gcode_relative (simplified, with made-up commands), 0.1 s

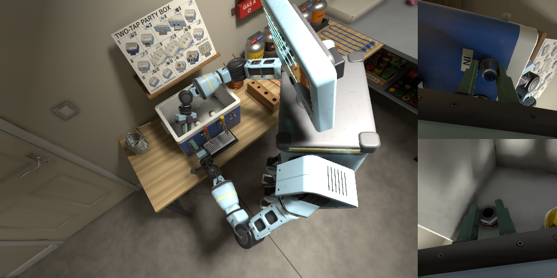R 581 -17 160, -1 67 -74, -58 -60 -54, 26. L 531 31 157, 72 -69 -3, 1 -3 100, 29. Base. Camera 199 438 1079, 24 -42 -87, -96 -21 -16

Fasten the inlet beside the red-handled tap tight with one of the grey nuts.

T1 G91 G1 X0.0 Y0.0 Z0.0 A0.0 B0.0 C0.0 S0.0
T2 G91 G1 X0.0 Y0.0 Z0.0 A-8.3 B7.9 C-0.5 S28.8
